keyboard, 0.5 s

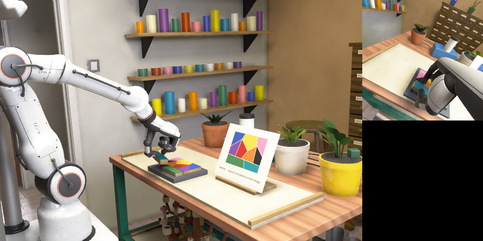R -100 407 1357, -14 97 20, 82 0 58, 9, tips 24 45 155, 25 86 157, 9 64 89, -15 60 80, -31 59 72. Base. Camera 483, -1 20 98, 100 4 0

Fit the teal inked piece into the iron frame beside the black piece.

> d1 f7 w2 k1 q1 l1 x9
